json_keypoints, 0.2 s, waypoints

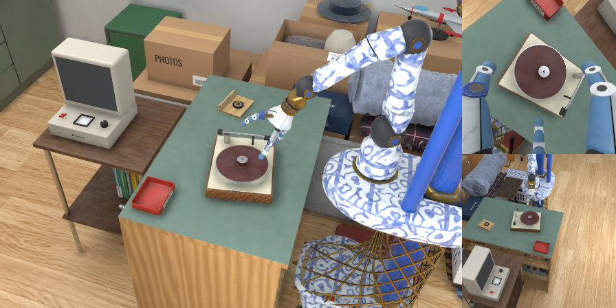R 455 110 1062, 47 14 -87, 27 -96 0, 142, tips 0 -82 147, 71 41 147, -71 41 147. Base. Camera 227 1250 2070, 21 -70 -68, -95 -31 3
{"arm": {"points": [398.5, 93.6, 1166.2, 432.8, 188.0, 1061.9, 477.2, 32.1, 1061.4], "thumb": [0.0, -81.9, 146.7], "index": [70.7, 40.8, 146.7], "middle": [-70.8, 40.9, 146.7]}, "base": [0.0, 0.0, 0.000]}

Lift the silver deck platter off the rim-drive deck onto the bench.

{"arm": {"points": [408.4, 94.7, 1162.3, 439.3, 183.9, 1055.5, 481.3, 36.0, 1054.8], "thumb": [0.0, -72.9, 146.7], "index": [63.2, 36.3, 146.7], "middle": [-63.3, 36.4, 146.7]}, "base": [0.0, 0.1, 0.000]}
